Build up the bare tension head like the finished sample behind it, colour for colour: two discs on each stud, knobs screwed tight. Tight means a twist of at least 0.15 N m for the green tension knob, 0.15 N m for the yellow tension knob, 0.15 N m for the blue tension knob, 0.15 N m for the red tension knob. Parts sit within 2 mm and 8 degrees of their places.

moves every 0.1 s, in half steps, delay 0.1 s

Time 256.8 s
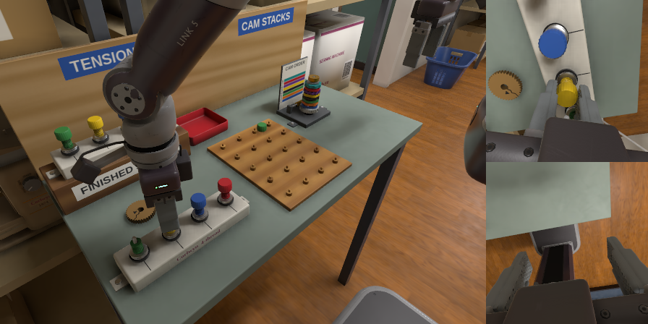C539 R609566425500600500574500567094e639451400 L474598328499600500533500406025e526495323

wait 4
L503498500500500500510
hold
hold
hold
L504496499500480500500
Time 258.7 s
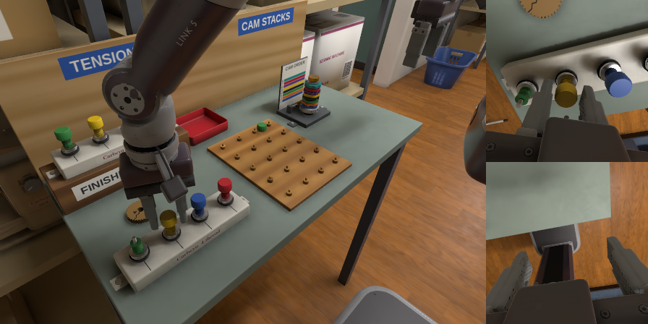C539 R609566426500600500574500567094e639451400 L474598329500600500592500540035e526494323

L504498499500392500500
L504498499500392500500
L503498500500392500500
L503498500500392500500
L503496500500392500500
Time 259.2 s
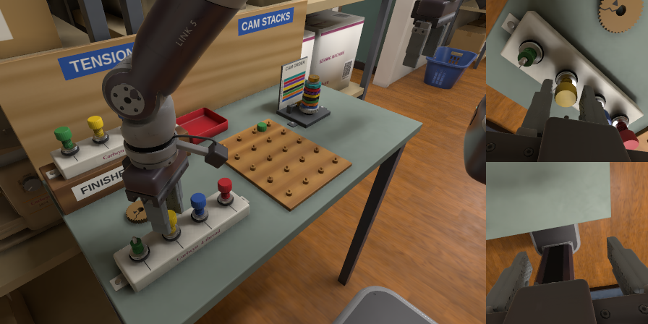C539 R609566425500600500574500567094e639451400 L474598329500600500519500598035e525494323

L503496500500392500500
L503498500500392500500
L503498500500390500500
L502498499500390500500
L502498499498412501500
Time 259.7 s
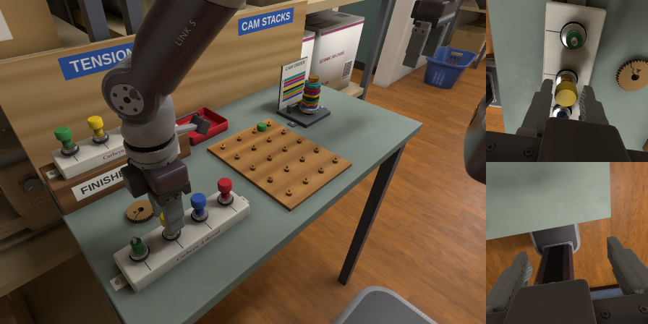C539 R609566426500600500574500567094e639451400 L474598329500600500429500571035e525494323

L503498500498452501500
L503496500
hold
L503496498500502500485
L503498500
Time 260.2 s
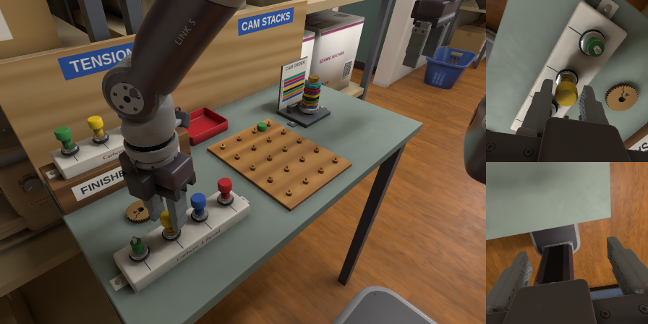C539 R609566426500600500574500567094e639451400 L474598329500600499411500546034e525494323

L503498500
hold
L503498500500518500490
L503498500500556500490
Re498500501 L503498500500588500490e504506499
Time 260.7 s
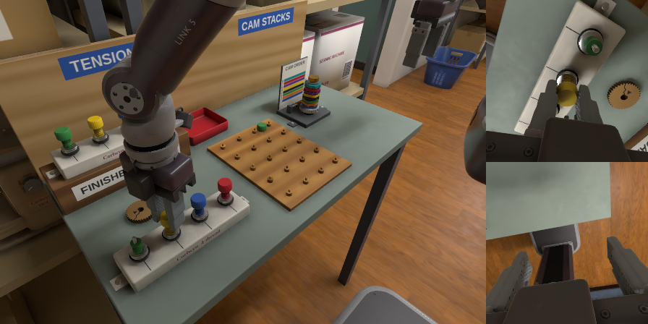C539 R609566425500600500574500567094e639451400 L474598329500600499416500554025e525494323

L503498500502600499500
L503498500502602499500
L503498500502602499500
L501498502500602500500
L501498502500602500500
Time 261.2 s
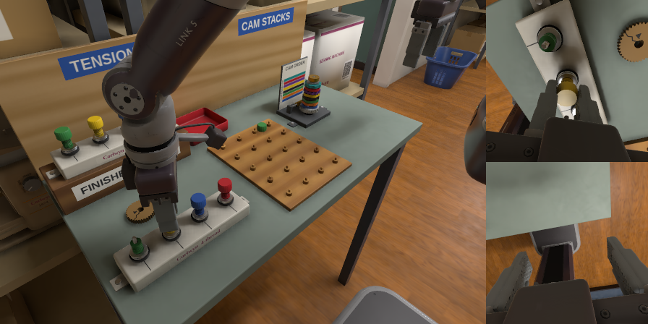C539 R609566425500600500574500567094e638451400 L474598328500600500490500599025e526495323

L501498502500602500500
L501498502502602499500
L501498502502602499500
L501498502502604499500
L502498503502594499500
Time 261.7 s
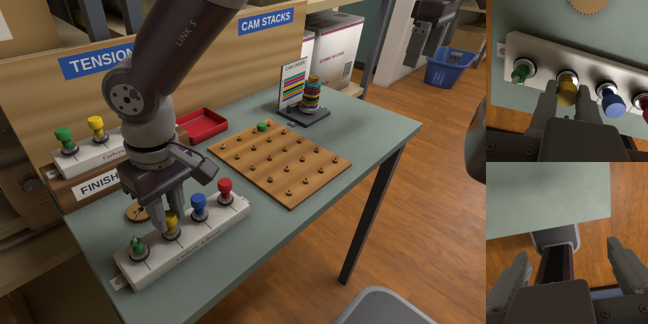C539 R609566425500600500574500567094e638451400 L474598328500600499573500569025e525495323

L502498503502572499500
L502498503502554499500
L502498503502548499500
L502498503502546499500
L502498503502546499500
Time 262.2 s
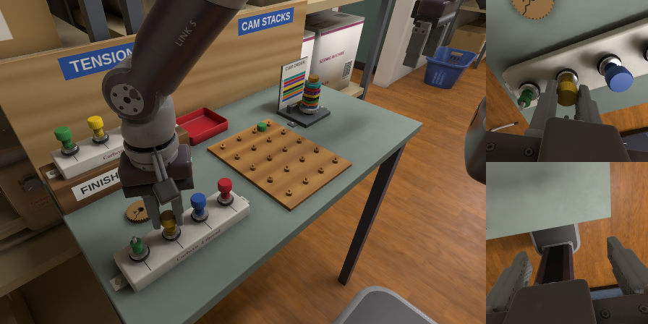C539 R609566425500600500574500567094e638451400 L474598328500600499599500517025e525495323

L502498503502546499500
L502498503502548499500
L502498503502548499500
L504498502500548500500
L503498500500542500500
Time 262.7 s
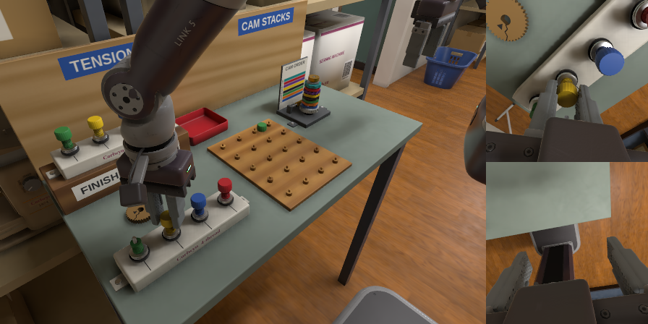C539 R609566426500600500574500567094e638451400 L474598329500600500597500475025e525495323

L503498500500530500500
L502498499500520500500
L502498499500498500500
hold
hold
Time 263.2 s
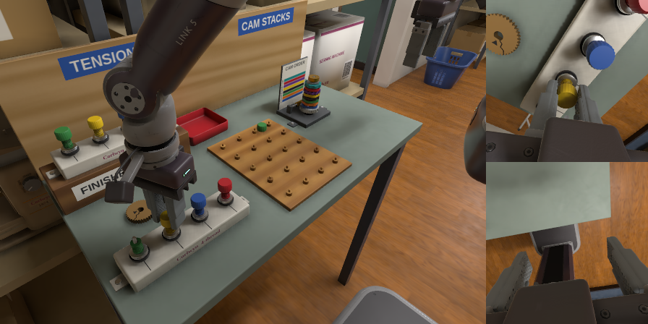C539 R609566426500600500574500567094e638451400 L474598329500600499592500460024e525494323

hold
hold
L502498499500498500511
hold
hold
L503498500500498500500
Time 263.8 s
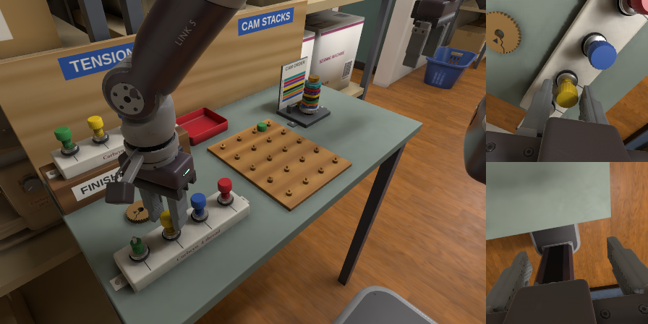C539 R609566426500600500574500567094e638451400 L474598329500600500592500461035e525494323

L503494500
L505478504
L510458510
L520458537500500500503
L534472567500502500500
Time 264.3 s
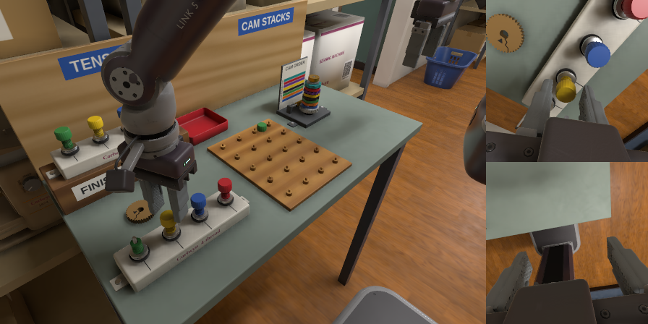C539 R609566425500600500574500567094e638451400 L475593330500600500592500462036e527491324

L545486589
L550494599500504500500
L551498604
L552502605502504499500
L551506604502504499500
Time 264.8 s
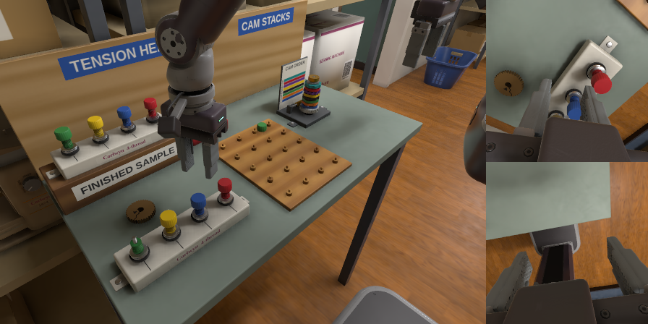C539 R609566426500600500574500567094e638451400 L486591355500600499591500459038e533486336

L551510604502504499500
L551514604502504499500
L551516604
L551516604501504502500
L551514604501504502500
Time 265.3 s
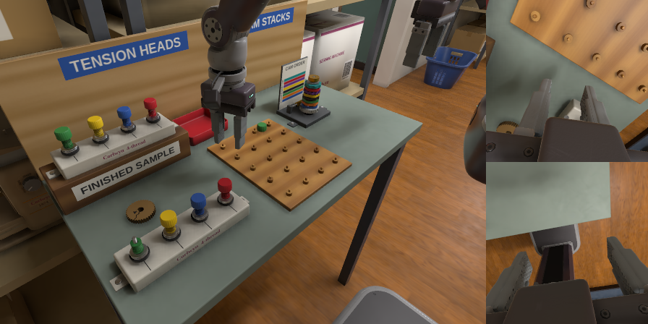C539 R609566426500600500574500567094e638451400 L499595382500600499590499457038e539489351

L552514605502504499500
L551516604502504499500
L550516605503504500500
L548516603503504500500
L543518590
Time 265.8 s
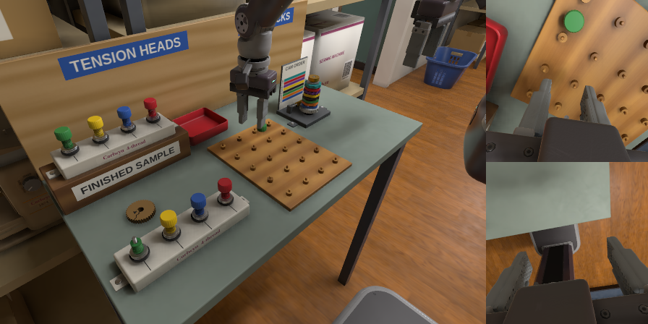C539 R610566426500600500574500567094e639451400 L511599409500600499588500453038e546496367

L536520573502502499500
L524522549
L514524527
L505516511
hold
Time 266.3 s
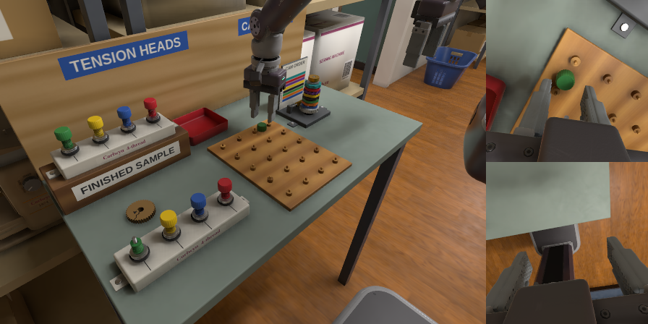C539 R610566426500600500574500567094e639450400 L518604423500600499588499452038e550506376

hold
hold
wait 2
L500500497
hold
hold
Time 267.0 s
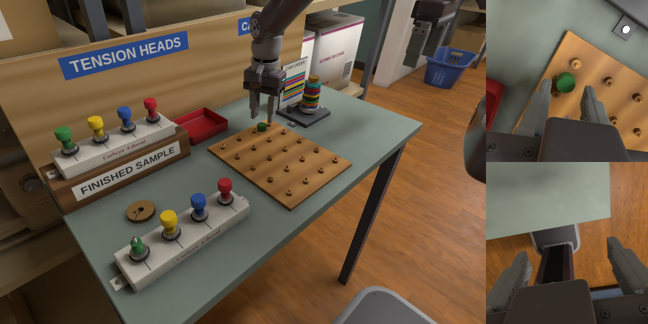C539 R610566426500600500574500567094e639451400 L518605423500600500588500452038e550507377

L500498497
hold
L500500497
L500512497
L499526498
L499530498
L502524499
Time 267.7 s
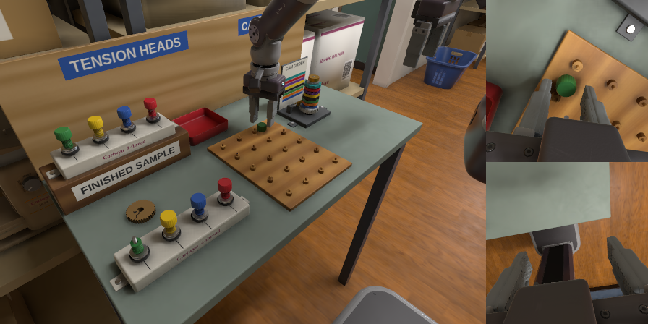C539 R610566426500600500574500567094e639451400 L518609423500600500588499452038e549509377

L502516499
L503510498501500502484
hold
hold
hold
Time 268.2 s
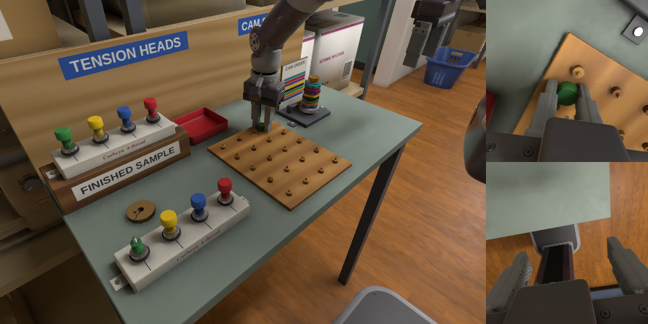C539 R610566426500600500574500567094e639450400 L518612423500600500588500452025e549512377

L499498498500500500493
L499488498
L500472497500496500500
L497454490500474500500
L491442477500446500500
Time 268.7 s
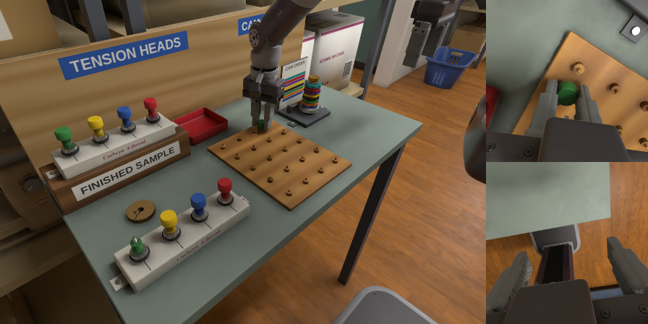C539 R609566426500600500574500567094e639451400 L518609423500600500589500455025e549510377

L476450451500416500500
L463466426500396500500
L454478410499386498500
L453482405499382498500
L453484405499380498500
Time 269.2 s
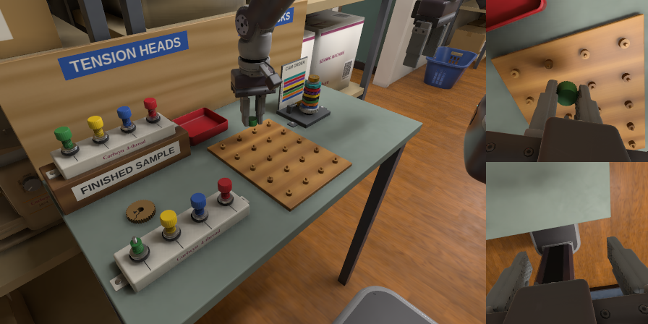C539 R610566426500600500574500567094e639451400 L509599407500600501593500536025e546498368

L454484407498382501500
L454484407498382501500
L453484408498382501500
L453484408499382498500
Re500500503 L454484407499382498500e478494447
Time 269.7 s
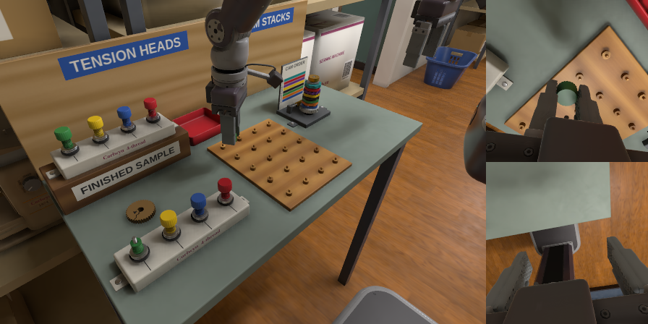C539 R610566426500600500574500567094e639451400 L497595383500600501514499599025e539491355

L454484407498382501500
L454484410498382501500
L454484410498382501500
L453484408498382501500
L453488408498384501500
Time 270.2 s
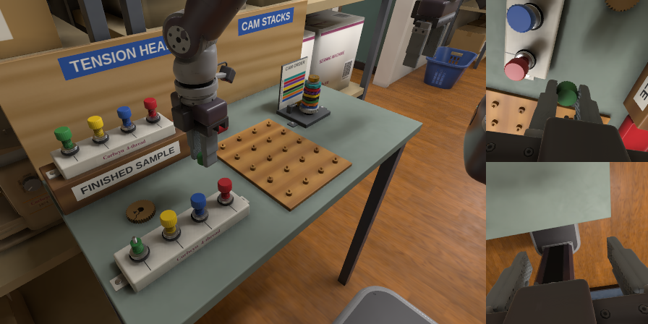C539 R609566426500600500574500567094e638450400 L484592359500600501420500560025e533489341

L453490408498382501500
L455494409497382500500
L453494408498382501500
L453498408498382501500
L454498410498384501500
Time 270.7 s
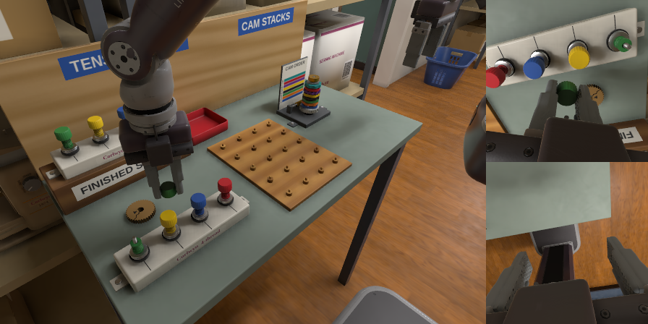C539 R609566426500600500574500567094e638450400 L472590335500600500409500460025e527490328

L459500421498400501500
L467502435498420501500
L479510458498454501500
L491516477498482501500
L497512492
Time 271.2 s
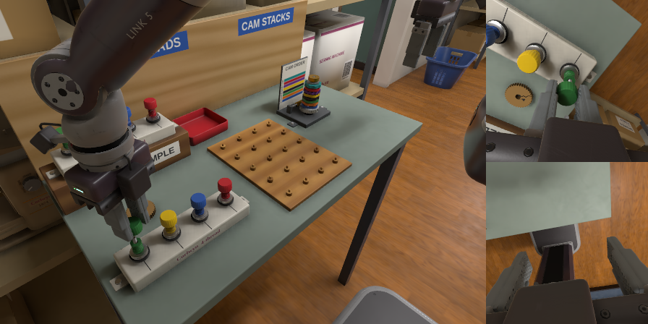C539 R609566425500600500574500567094e638450400 L463592319501600500455500410025e521496318

hold
L503498500
hold
hold
hold
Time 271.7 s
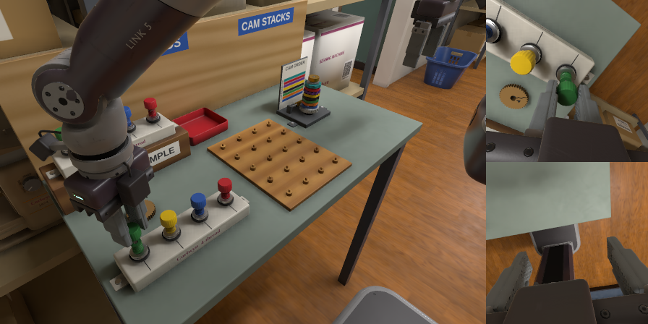C539 R609566425500600500574500567094e638451400 L463593318500600500456500410025e521498317

hold
L504496502
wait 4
L503500500
L503502500
L503504500
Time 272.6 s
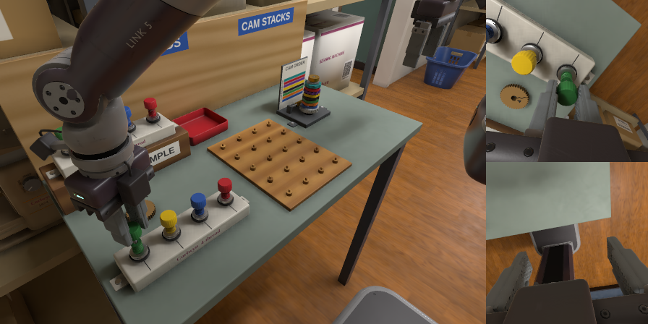C539 R609566425500600500574500567094e638451400 L463593318500600500456500410025e521498317

L503504500
L503506500
L503506500
L503508500
L503508500
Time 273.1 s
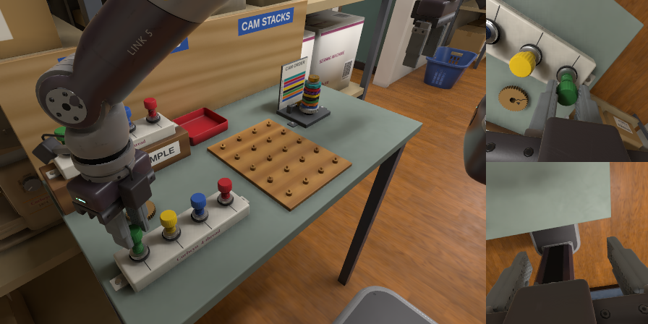C539 R609566425500600500574500567094e638450400 L463595318500600500456500410025e520499317

L503506500
L503504500
hold
hold
hold
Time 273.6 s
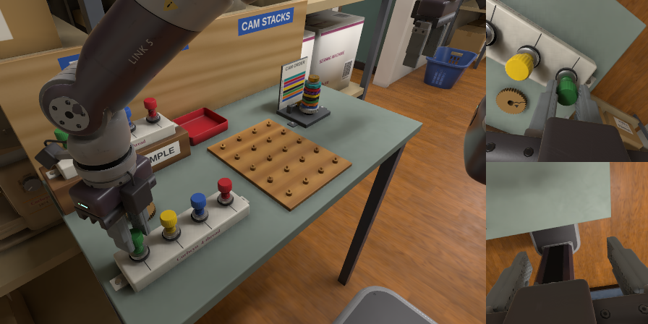C539 R609566425500600500574500567094e638451400 L463597318500600500456500410025e520501317

L503500500500546500500
L503500500501592502500
L503500500503614500500
L503500500502616499500
L503500500500616500500
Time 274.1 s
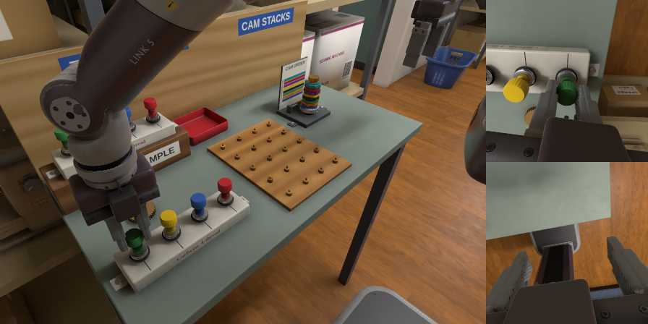C539 R609566426500600500574500567094e638451400 L463597318500600500412500453025e520500317

L503500500500618500500
L503500500500618500500
L503500500500616500500
L503500500500616500500
L503500500502616499500
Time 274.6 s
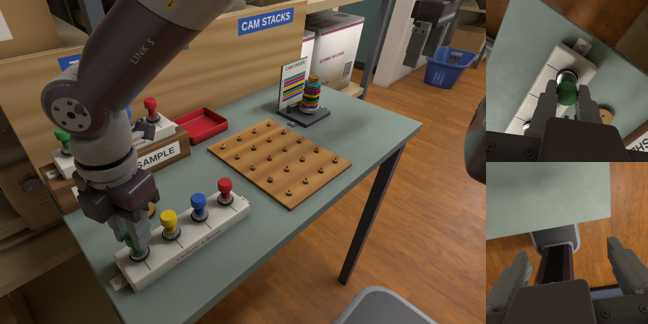C539 R609566425500600500574500567094e638451400 L463597318500600500415500552025e520500317

L503500500502616499500
L503500500500616500500
L503500500500616500500
L501500502500618500500
L501500502500618500500
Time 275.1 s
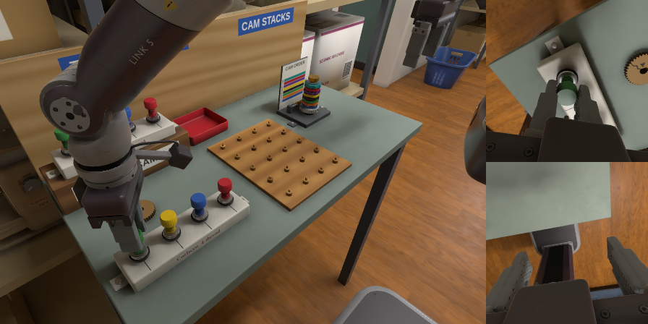C539 R609566425500600500574500567094e638451400 L463597318500600500501500600025e520500317

L501500502500616500500
L501500502500616500500
L501500502500616500500
L501500502502616499500
L501500502502616499500
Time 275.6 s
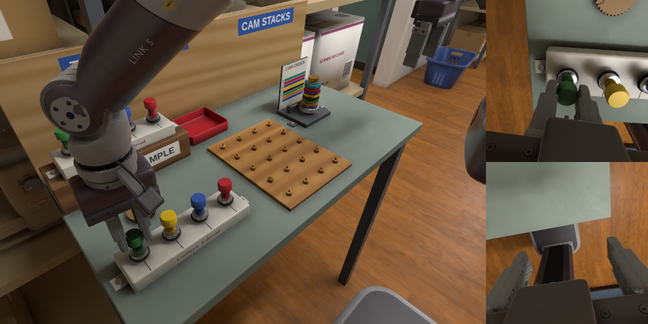C539 R609566425500600500574500567094e638451400 L463597318500600500587500550025e520500317

L501500502501618502500
L501500502501618502500
L501500502500616500500
L504500502500616500500
L504500502502616499500
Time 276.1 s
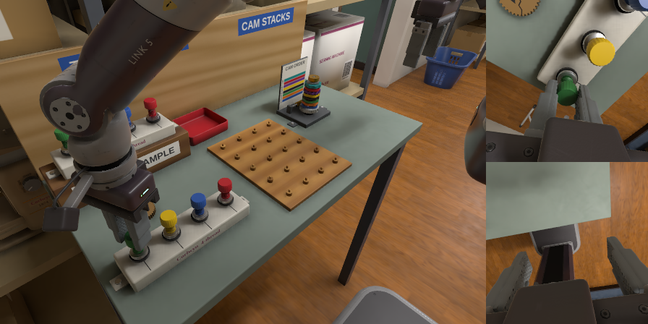C539 R609566425500600500574500567094e638451400 L463597318500600500587500450025e520500317

L504500502502610499500
L504500502500572500500
hold
hold
hold
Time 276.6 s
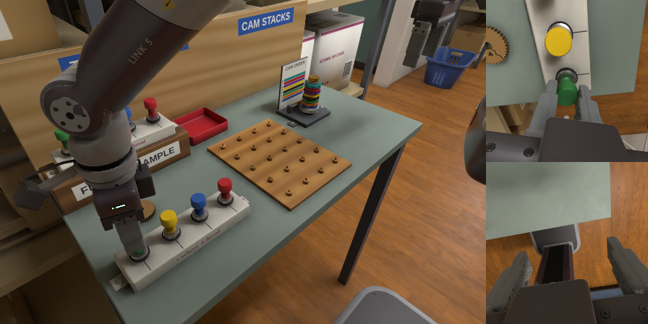C539 R609566425500600500574500567094e638451400 L463597318500600500541500409025e520500317

L503498500
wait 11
L503498500500500500510
hold
hold
hold
L502496499500496500500
L503496500500460500500
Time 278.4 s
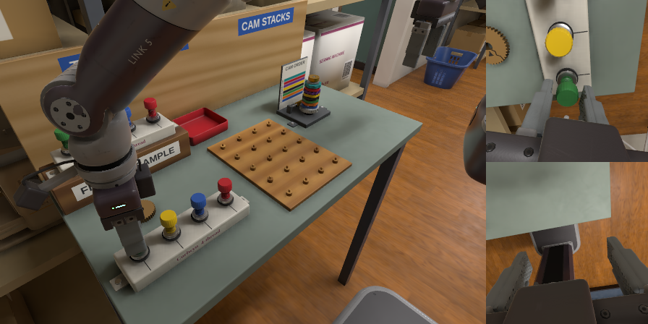C539 R609566426500600500574500567094e638451400 L463597318500600500541500409035e520500317

L504498502500416500500
L504500502500390500500
L503498500500384500500
L502498499500384500500
L504498499500384500500
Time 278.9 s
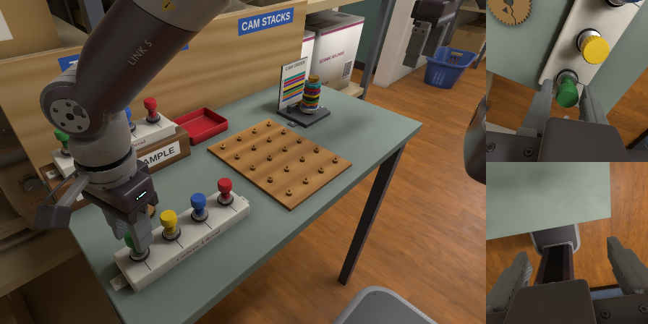C539 R609566426500600500574500567094e638451400 L463598319500600500590500457035e519500317

L504498499498384501500
L503496500498384501500
L503496500500384500500
L503498500500384500500
L503498500500386500500
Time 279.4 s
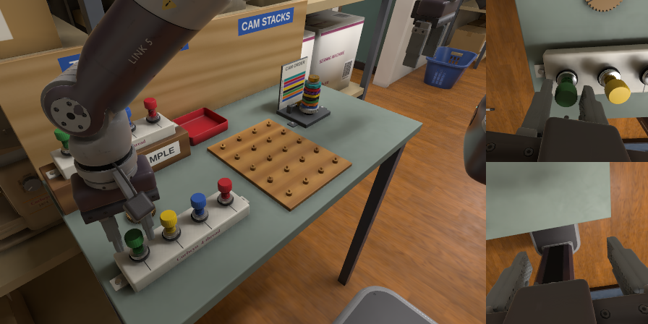C539 R609566426500600500574500567094e638451400 L463597319500600500583500556035e519500317

L503498500500386500500
L502496499500384500500
L502498499500384500500
L503498500500384500500
L503498500500384500500
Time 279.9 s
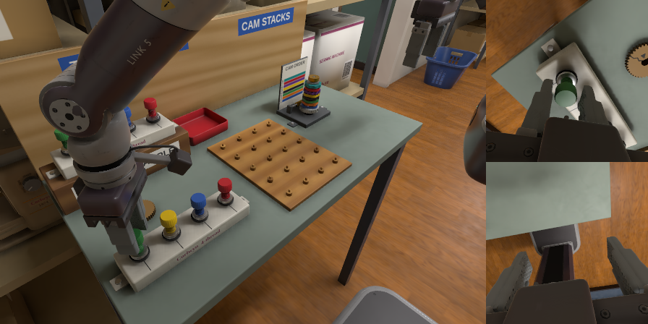C539 R609566425500600500574500567094e638450400 L463598318500600500494500600035e519500317

L503496500498384501500
L504496499498384501500
L504496499500386500500
L503498500500386500500
L502498499500384500500
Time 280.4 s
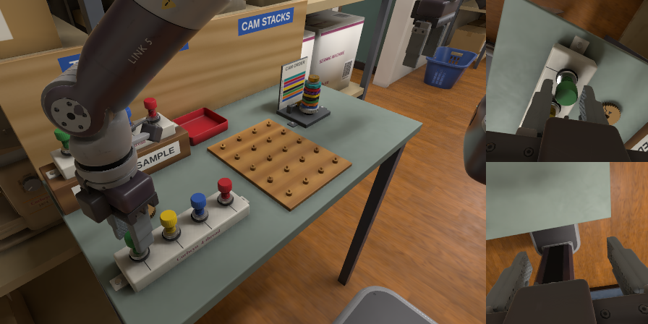C539 R609566426500600500574500567094e638451400 L463597319500600500411500545035e519500317

L503498500500384500500
L503498500498384501500
L503498500498384501500
L503496500498384501500
L503496500500390500500
